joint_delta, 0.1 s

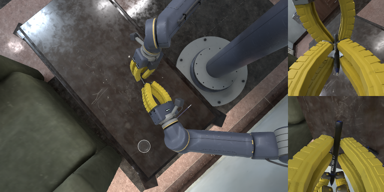R joints 14 4 -32 94 39 -91 -37, 554 -8 213, 38 26 -89, -91 -8 -41, 7. L joints 16 21 -32 71 -87 67 -150, 534 47 240, 17 -96 -21, -85 -4 -53, 6. Camera 579 149 982, -2 -9 -100, -95 31 -1

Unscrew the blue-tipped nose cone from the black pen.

R500500500500499500501494 L510503491495507500708494
